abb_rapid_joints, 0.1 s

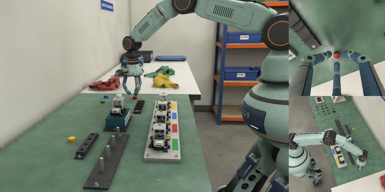R joints 43 60 62 7 54 27, 449 -450 35, 0 1 -100, 27 -96 -1, 30, tips 0 -23 147, 20 11 146, -20 12 146. Torso joints 278. Base. Camera 576 793 364, -14 -95 -27, -99 15 -2
MoveAbsJ [43.4,59.5,61.7,6.8,53.7,27.3], vmax, fine, tool0;
g_MoveTo 29.7;
Set_thumb [0.0,-22.8,146.6];
Set_index [19.6,11.4,146.3];
Set_middle [-19.9,11.6,146.4];
Set_torso [278.0];
Set_base [0.0,0.0,0.0];

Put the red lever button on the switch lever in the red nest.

MoveAbsJ [43.7,59.4,61.9,6.8,53.6,27.0], vmax, fine, tool0;
Set_thumb [0.0,-22.9,146.6];
Set_index [19.6,11.5,146.3];
Set_middle [-20.1,11.6,146.4];
